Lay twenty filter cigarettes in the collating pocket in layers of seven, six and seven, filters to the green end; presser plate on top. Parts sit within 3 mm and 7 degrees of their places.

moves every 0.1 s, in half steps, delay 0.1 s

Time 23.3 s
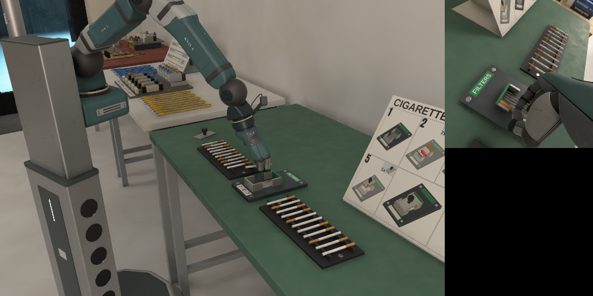C523 R527636527507589544535540415000t518537606i519553608m506544569e455519559

R506512487
R501512496
R500508498
R500504500
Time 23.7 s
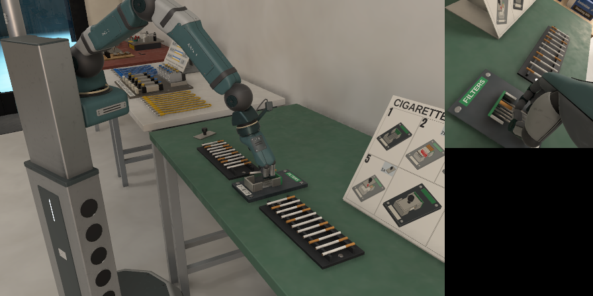C523 R528639524506589544535540415000t518537606i519553608m506544569e456521558

R500502500
hold
hold
R500508500
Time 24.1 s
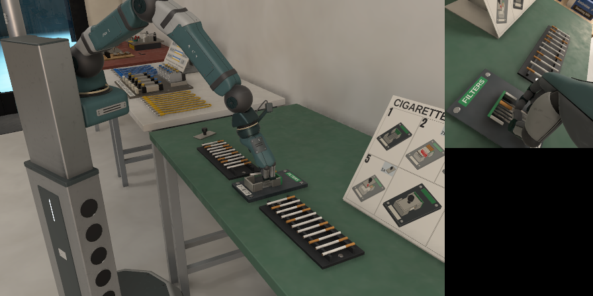C523 R528639524506590544535539415000t518537606i519553608m506544569e456522558

R500516500
R500518500
R500516500
R500514500
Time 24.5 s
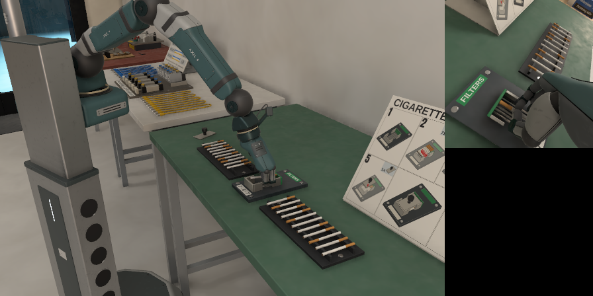C523 R528643524506589544535540415000t518537606i519553608m506544569e457524557

R500514500
R500512500
R498510500
R498508500
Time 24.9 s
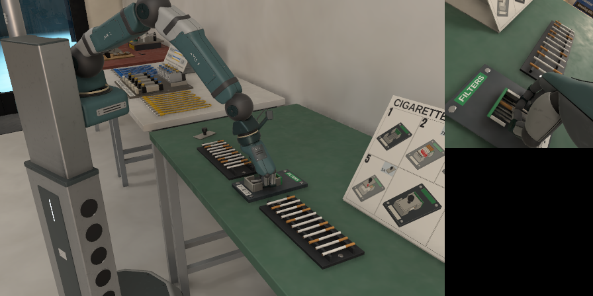C523 R528645524506590544535539415000t518537606i519553608m506544568e458526557

Rt500502499i500498499
Rt500501500i500499500
R498502500t500499500i500501500
Rt500496500i500503500
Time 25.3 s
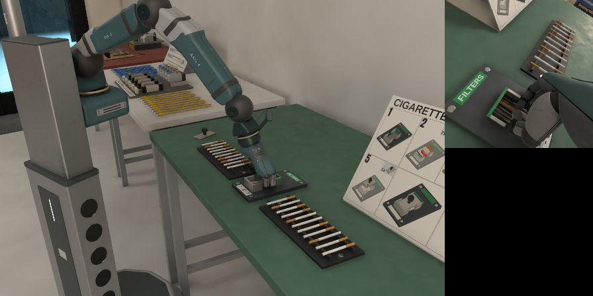C523 R528646524506590544535539415000t518537607i519553608m506543568e458526557

Rt500494501i499506499
Rt500497500i499505500
hold
hold
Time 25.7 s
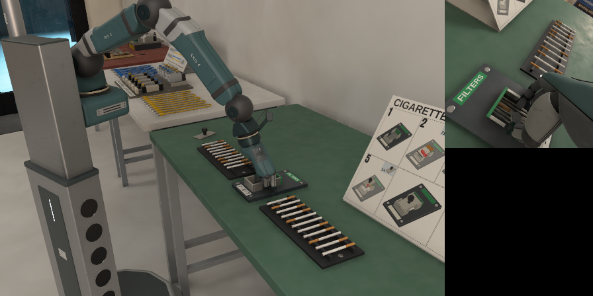C523 R528646523506590544535539415003t518533606i518559608m506543568e458526557

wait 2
R498496502
R498492502
R498486502
R498480502
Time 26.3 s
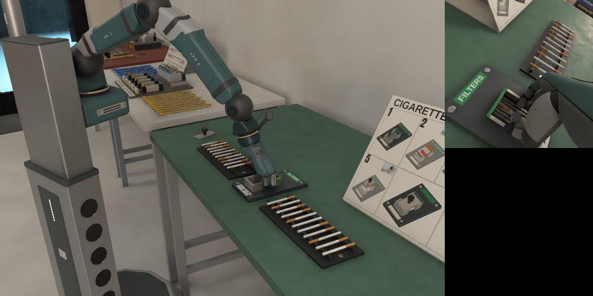C523 R528645524506590544535539415003t518533606i518559608m506544568e458526557

R500476502
R500470502i500502500m500500502
R494464511
R486460527i500501500m500501503
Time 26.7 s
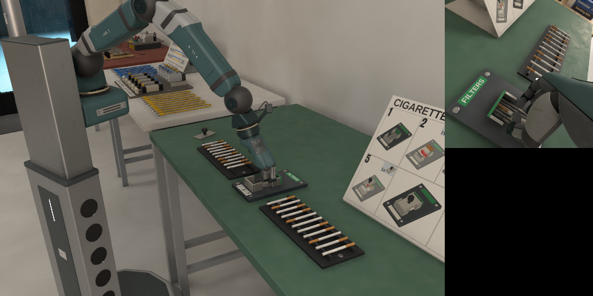C523 R528639524506590544535539415004t518533606i518560608m506544569e456522558

R476464549502502498500m500500502
R466474569502502498500m500500502
R459486578504502497500m500500502
R460496582504502497500m500500502
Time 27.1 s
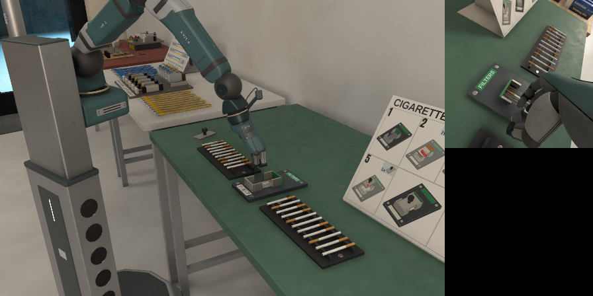C523 R522632536509589545535540415004t518533606i518561608m506544572e452512564

R461508580503502495500m500500502
R463520576
R472532558502498498500
R484538537
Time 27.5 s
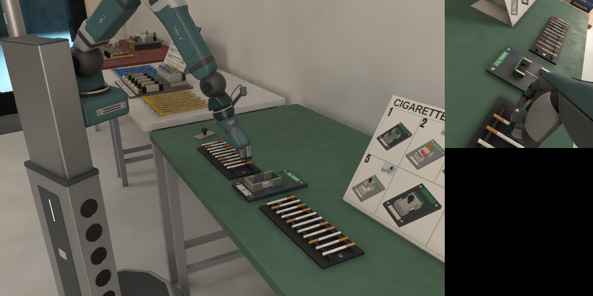C523 R513635552512588546535540415004t518533606i518561608m506544574e449505571

R493530519502500500500
R499518506
R500508502
R500504500
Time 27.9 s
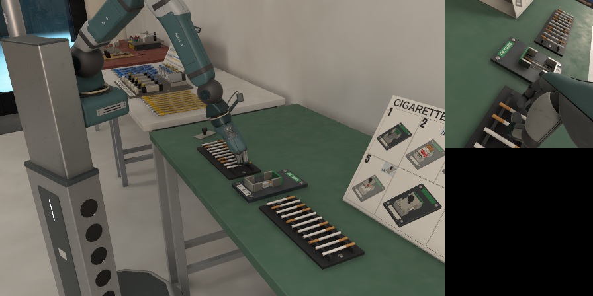C523 R512640556512587547536540416004t518533606i518561608m506544574e451507572

hold
hold
hold
R500512500
R500524500
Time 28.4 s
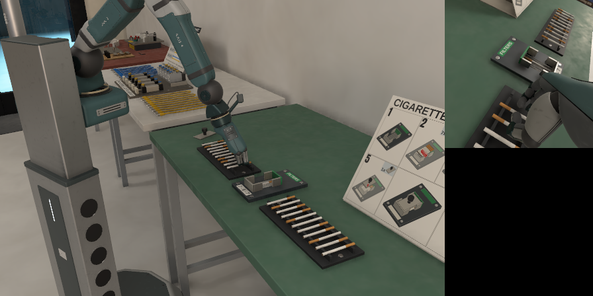C523 R512641556512587547536540416004t518533606i518561608m506544574e452508572

R500524500
R500518500
R500512500500500500500
R500506500
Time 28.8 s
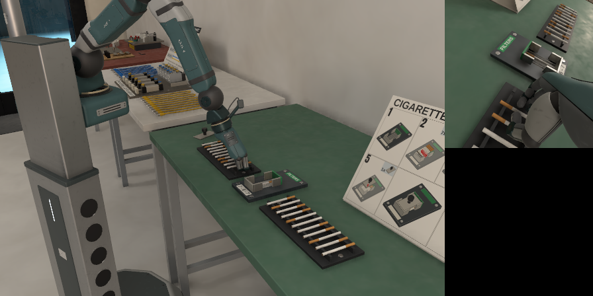C523 R512646556512587547536540416004t518533606i518561608m506544574e454511571

hold
R500502500t500505500i500495500
hold
Ri501495500
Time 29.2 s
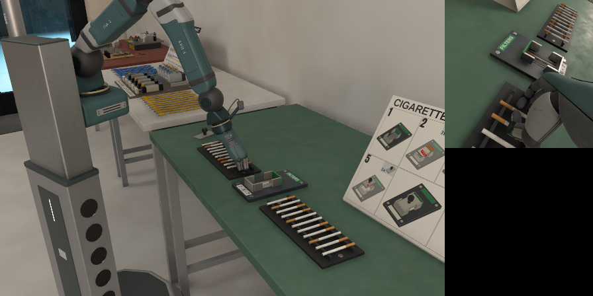C523 R512646556512587547536540416000t518535606i518558608m506544574e455512570

Ri501495500
Rt500501500i501495500
R500500500t500501500i500499500
Rt500499500i500498499
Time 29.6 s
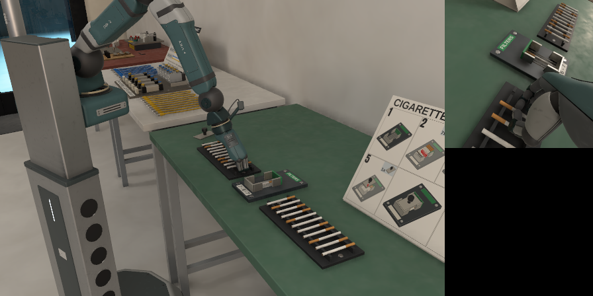C523 R512646556512587547536540416000t518538607i519554609m506544574e455512570

Rt500501499i500497498m500500498
Rm500500497
R498494500m500500497
R498488502m500500497
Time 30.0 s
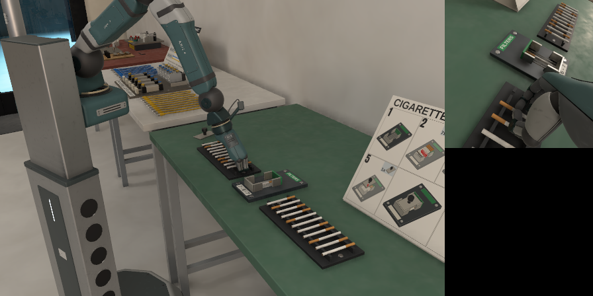C523 R512646556512587547536541416000t518538606i519554609m506544572e455512570

R500482500t500501499m500500497
R502476500
R500476500
R498480500
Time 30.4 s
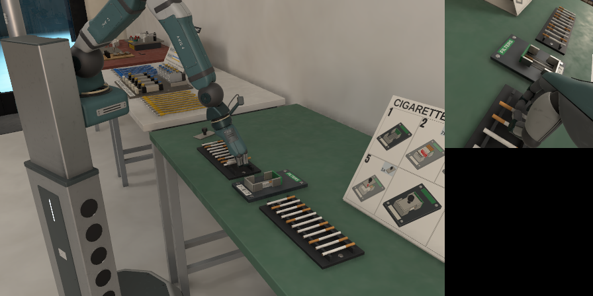C523 R512642556512587547536540416000t517537606i519553608m507544569e453509571

R500486500
R500494500
R500498500
hold
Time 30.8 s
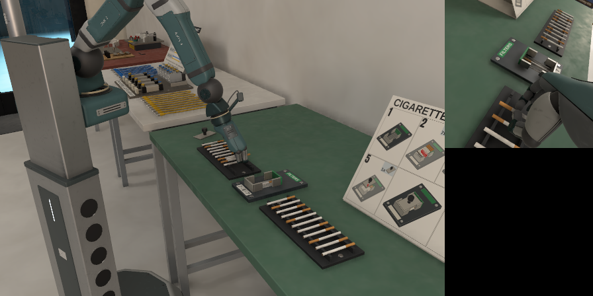C523 R512640556512587547536540416000t517537606i519553608m507544569e451507572

hold
R508492488
R516484473500502502500
R525484449501502504500
R534488431499502504500
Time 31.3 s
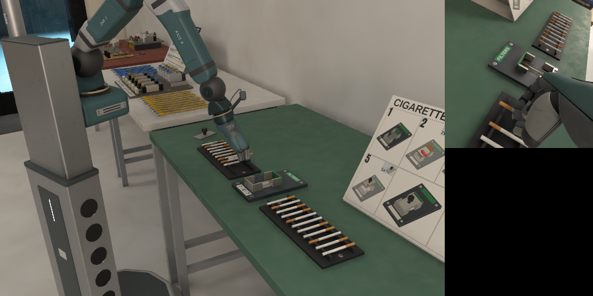C523 R514637552511588547534541415000t517537606i519553608m507544569e451507571

R540492418499502504500
R544494415499502504500
R542498415499502504500
R537502420
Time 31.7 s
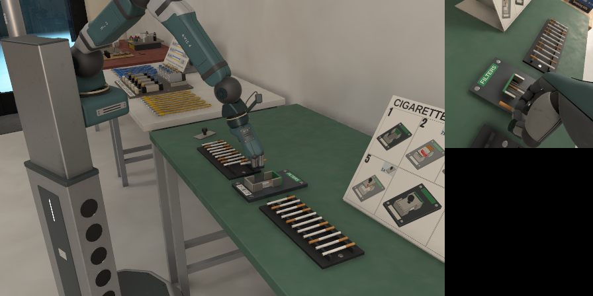C523 R523636534509588546532542415000t517537606i519553608m507544569e453513564

R528506440498502502500
R518512462
R507512482
R501512496
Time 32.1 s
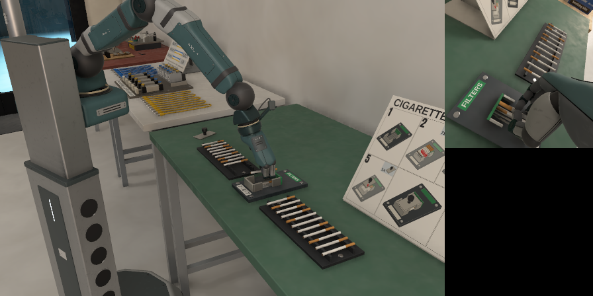C523 R529638523507588546530542414000t517537606i519553608m507544569e456522558

R500508500
R500504500
hold
hold
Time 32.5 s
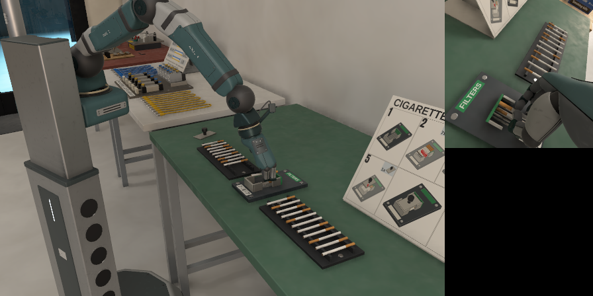C523 R529639522508589546530542414000t517537606i519553608m507544569e456523557

hold
R498510500
R498518500
R500518500
R500514500
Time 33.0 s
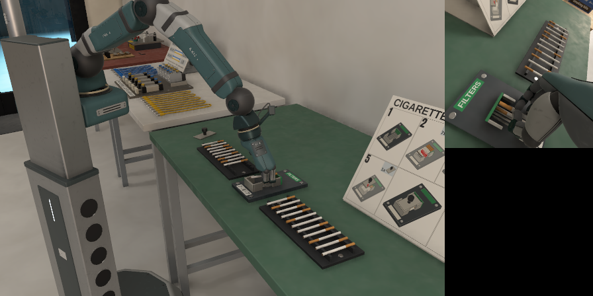C523 R529641522508589546530542414000t517537606i519553608m507544569e457524557

R500514500
R500514500
R500512500
R500508500
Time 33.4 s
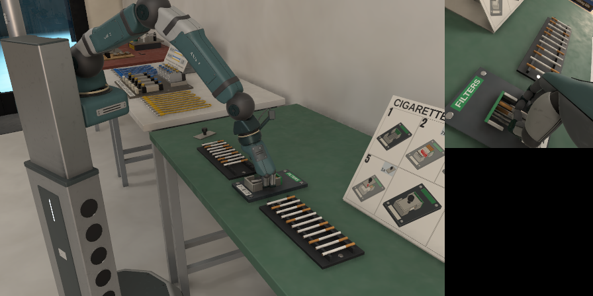C523 R529645522508589546530542414000t517537606i519553608m507544568e458527556

R498506500
R498506500i500499499
R498506500500500500500t500501500
Rt500499500i500501500
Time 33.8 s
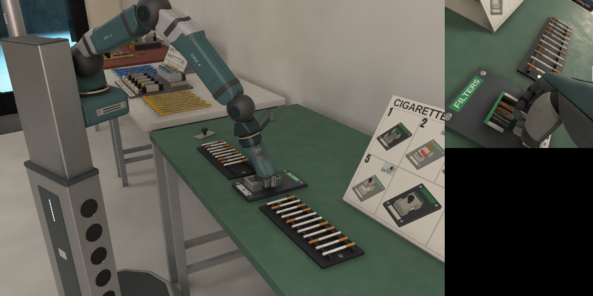C523 R529645522508589545531541414000t517537606i519553608m507544568e458527556

Rt500496500i500503500
Rt500494500i499505500
Rt500497500i499507500m500500503
Rm500500506
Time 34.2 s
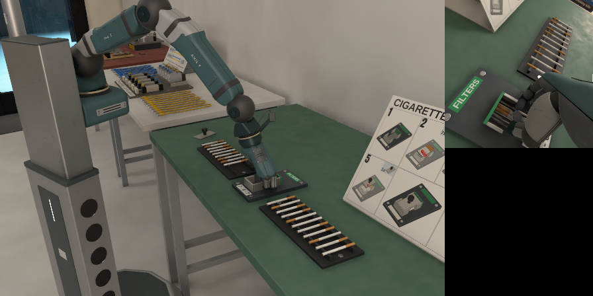C523 R529646522508589545531541414001t517534606i519556608m507544568e458527556

Rm499500507
Rm499501507
hold
Rm500502505
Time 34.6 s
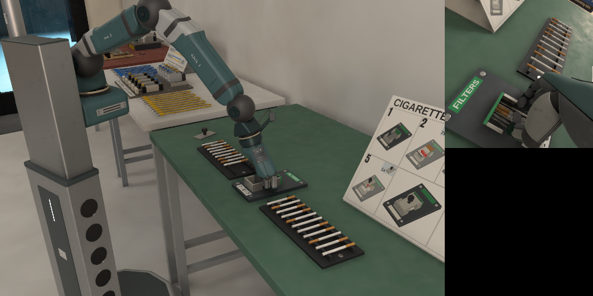C523 R529645522508589545531541414004t517533606i518561608m506543573e458527556

hold
hold
R499500504
R497494505m500500501
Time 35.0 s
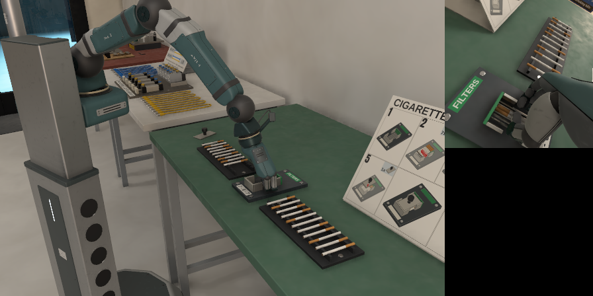C523 R529645522508589545531541414005t517533606i518561608m506544576e458527556

R499488504
R498482502m500500499
R498476502
R498472502m500500498
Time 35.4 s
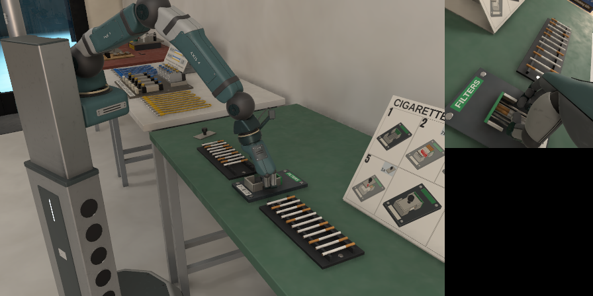C523 R529643522508589546531541414005t517533606i518561608m506544577e457525556

R495468515m500499498
R486466533
R470472560502500498500
R460480582501500496500
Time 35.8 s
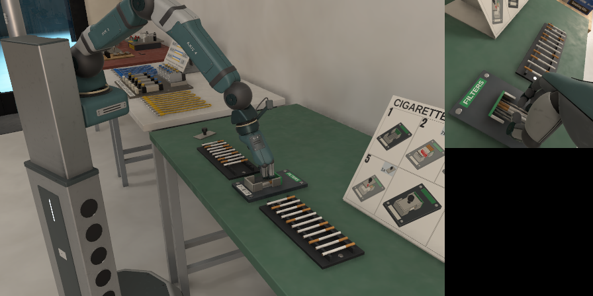C523 R527636526508589546531541414005t517533606i518561608m506543575e455519559

R454488596501498496500
R453498600504498497500
R452506598504498497500
R457514591504496497500
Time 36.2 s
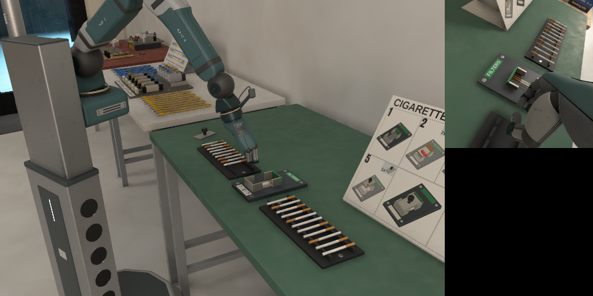C523 R517634545511588547533541415004t517533606i518561608m506543575e450507568

R468524571
R482530546502498500500
R492526524
R499516508
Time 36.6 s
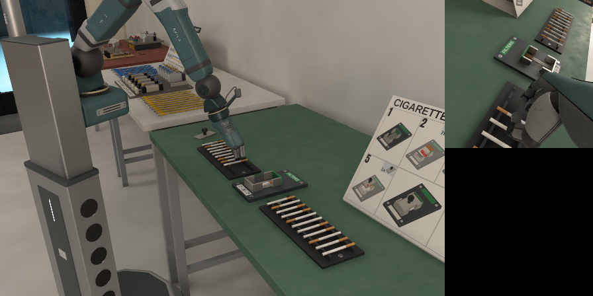C523 R510638560512587548535542416004t517533606i518561608m506543575e450505574

R500510502
hold
R500502500
hold
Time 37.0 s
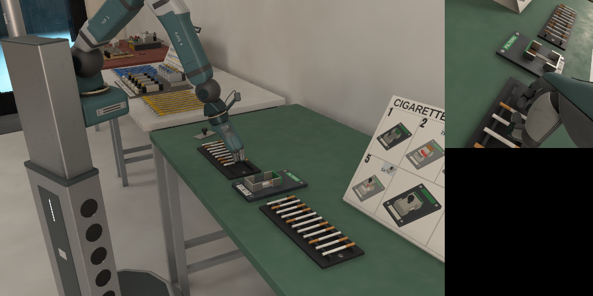C523 R510641561511587548535542416004t517533606i518561608m506543575e451506574

hold
hold
R500510500
R500522500
R502522500
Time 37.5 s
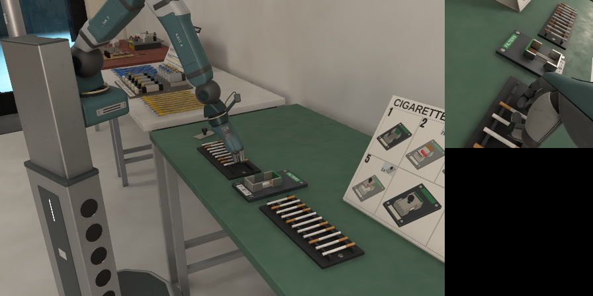C523 R510643561511587548535542416004t517533606i518561608m506543575e452507574

R502518500
R498512500
R498508500
hold
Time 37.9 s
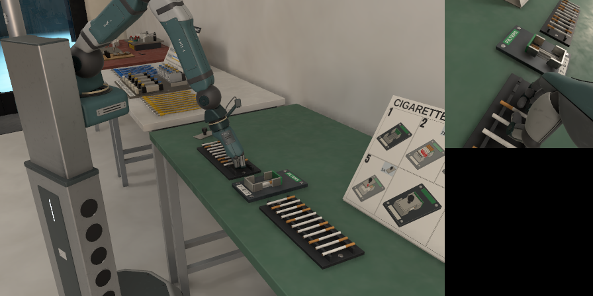C523 R510646561511587549535542416004t517533606i518561608m506543575e454510573

hold
Rt500505500i500495500
hold
Ri501495500
Ri501495500
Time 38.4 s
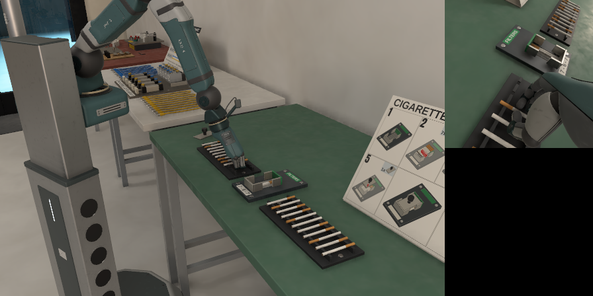C523 R510646561511587548535542416000t517537606i518557608m506543574e454510573

Ri501495499
Rt500501500i500496499
Rt500502500i500500499
Rt500501499i500498499m500500499
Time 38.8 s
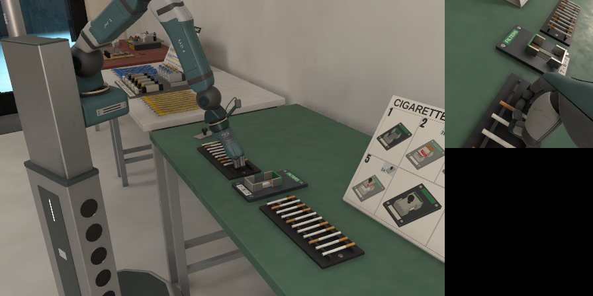C523 R510646561511587548535542416000t517538607i519554609m506543574e454510573

Ri501497498m500500497
R500494500
R500488500m500500497
R498482500i500497499m500500497
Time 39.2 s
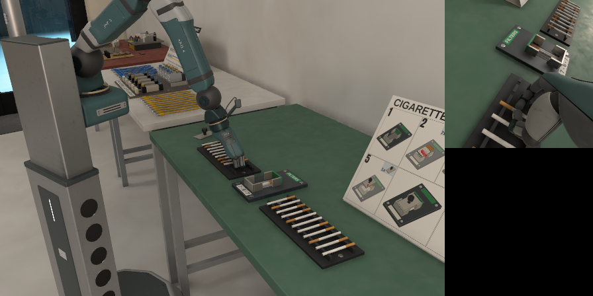C523 R510646561511587549535542416000t517537606i519554608m506543572e454510573

R498478500t501502499
R500476500m500501498
R502478500
R502486500
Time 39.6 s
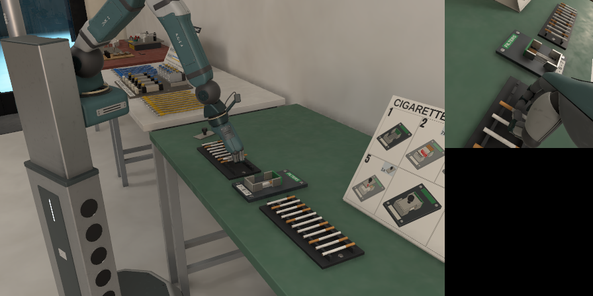C523 R510641561511587548535542416000t518537606i519553608m506544569e452507574

R500494500
R500498502
hold
R500500500
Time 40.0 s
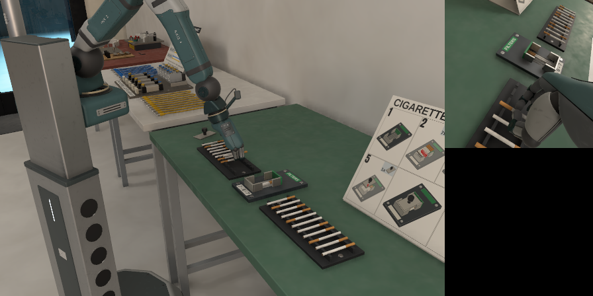C523 R510639561511587549535542416000t518537606i519553608m506544568e451506574

hold
R502498498
R508492486
R514488467
R528486440498502502500
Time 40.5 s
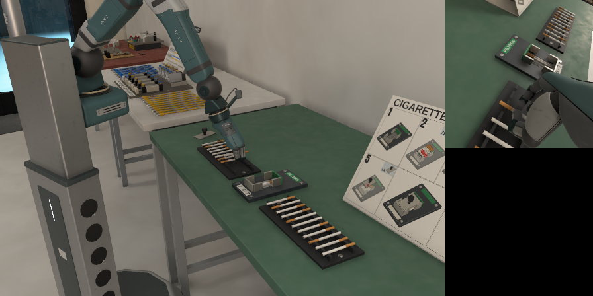C523 R511638559511587548535542416000t518537606i519553608m506544568e450505574

R542488415496502503500
R549492400496500503500
R549496396497500505500
R547498398496500503500
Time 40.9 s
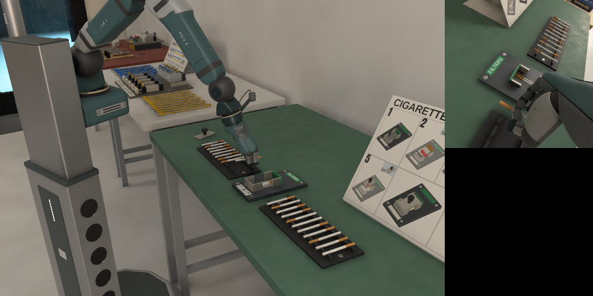C523 R520636540509588546533541415000t518537606i519553608m506544568e452510567

R544500405496500503500
R534506427
R520512454498498500500
R509512480
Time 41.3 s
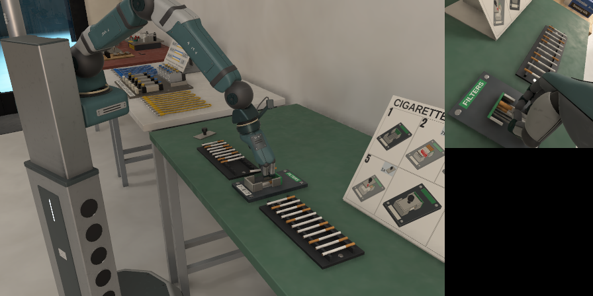C523 R529637522507589545533541415000t518537606i519553608m506544568e455521558

R501510494
R498508498
R500506498
R500502500
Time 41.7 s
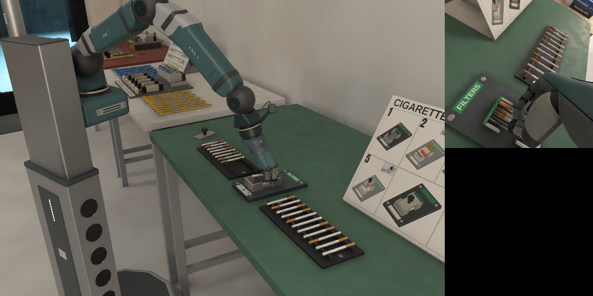C523 R529639521507589545533540415000t518537606i519553608m506544568e456524557

hold
hold
hold
R500508500
R500516500
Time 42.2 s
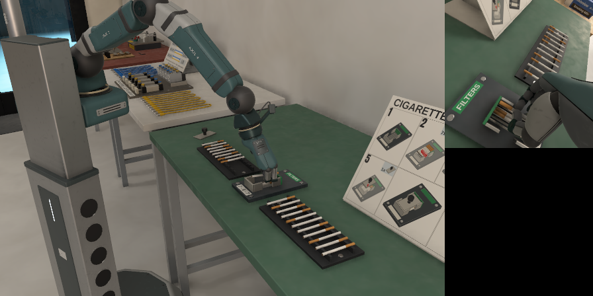C523 R529639521507589544533540415000t518537606i519553608m506544568e456524557

R500516500
R500516500
R500516500
R500514500
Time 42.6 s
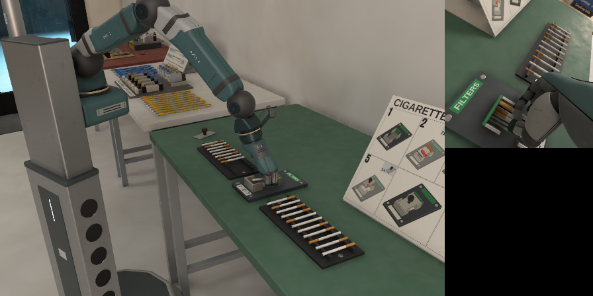C523 R529643521507589545533540415000t518537606i519553608m506544568e458527556

R500512500
R498510500
R498506500
Rt499502499i500498499
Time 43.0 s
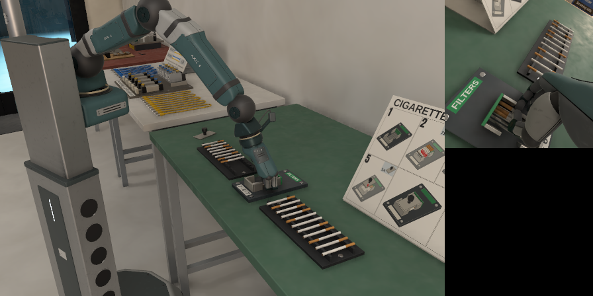C523 R529646521507589544533540415000t518537606i519553608m506544568e458528556

R500502500t500501500i500499500
Rt500499500i500501500
Rt501496501i500503500
Rt500494501i499506500
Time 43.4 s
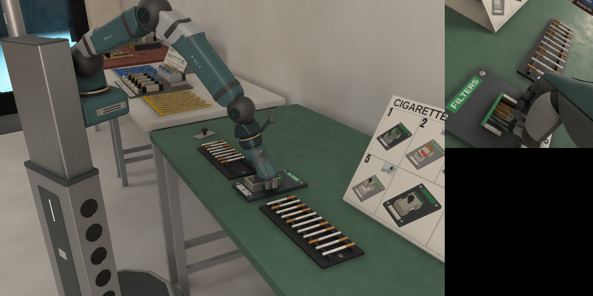C523 R529646521507589544533540415000t517537607i519553609m506544568e458528555

Rt500497500i499507500m500500502
Ri499507499m500499504
Ri499506500
Rm500499503
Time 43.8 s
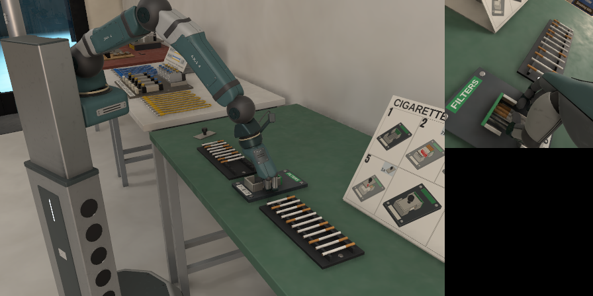C523 R529646521507589544533540415004t518533607i518559607m506544570e458528556

Ri499504501m500500503
hold
Rm499501503
hold
R500502502i500501501
R500498502
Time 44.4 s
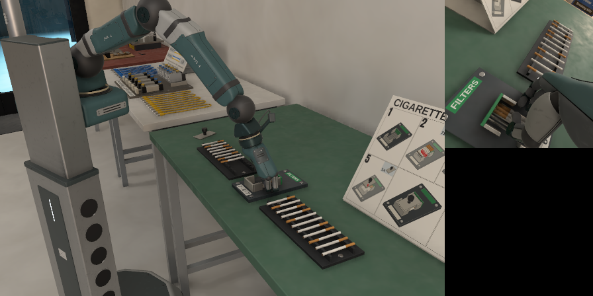C523 R529646521507589544533540415005t518533607i518562607m506543575e458528556

R500494502i500500501m500501501
R500488502i500498500
R500480502m500500499
R500476502
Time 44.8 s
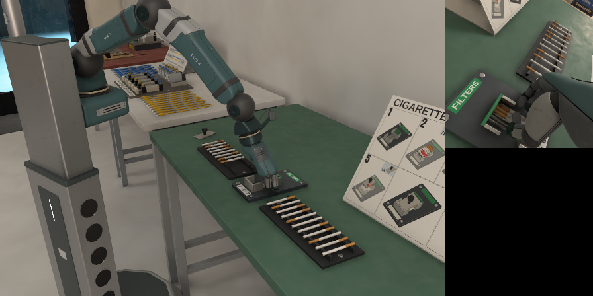C523 R529644521507589544533540415005t518533607i518562608m506544575e458527556

R500472502
R494472511
R486474527
R475478551502502498500
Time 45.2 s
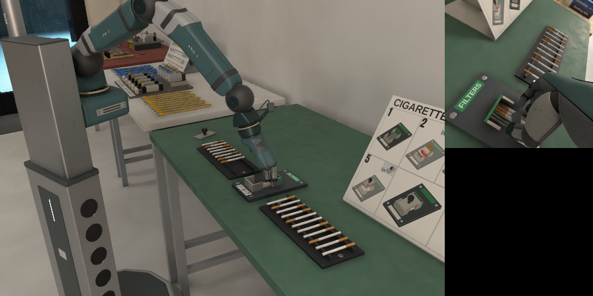C523 R528638523507589545533540415005t518533607i518561608m506544574e456522557

R466482573
R459488589504502497500
R454494596504502499500
R453500600504500499500
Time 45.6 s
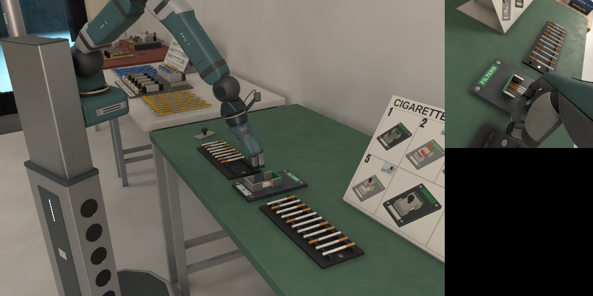C523 R519634542510588546533541415005t518533607i518561608m506544574e451509567

R455504599504498499500
R458508595504498499500
R462512584504498499500
R472518562
